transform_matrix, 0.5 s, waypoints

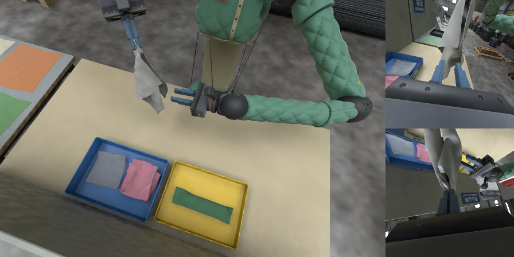R 632 -193 469, 57 47 -67, -64 77 0, 3. L 661 -67 314, 1 -99 -17, -100 -1 0, 26. Base. Camera 988 84 847, -39 -9 -92, -31 95 4
right matrix: -0.517 -0.639 0.570 0.632 -0.432 0.769 0.471 -0.193 -0.739 -0.003 -0.673 0.469; gripper: 0.003
left matrix: 0.006 -1.000 0.010 0.661 -0.168 -0.011 -0.986 -0.067 0.986 0.004 -0.168 0.314; gripper: 0.026
base: 0.000 0.000 0.000

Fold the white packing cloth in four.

right matrix: -0.517 -0.638 0.570 0.632 -0.432 0.770 0.471 -0.193 -0.739 -0.003 -0.673 0.469; gripper: 0.000
left matrix: 0.012 -0.997 0.074 0.662 -0.172 -0.074 -0.982 -0.102 0.985 -0.001 -0.173 0.315
